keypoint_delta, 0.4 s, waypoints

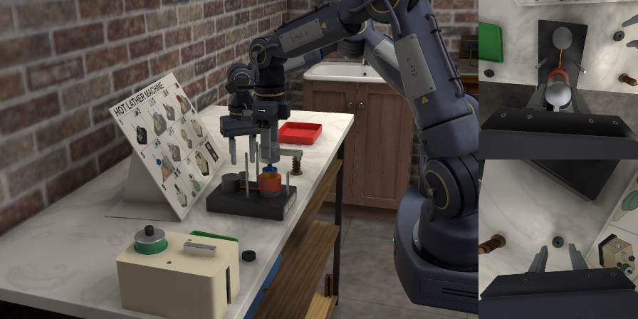R -4 499 1379, 1 100 0, -97 0 -24, 41. L 59 403 1176, 0 100 0, 33 0 94, 47. Base. Camera 555, -1 34 94, 100 3 0

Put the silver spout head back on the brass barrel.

R501500499499500501499499502 L500522499497500493503500511 B500500500
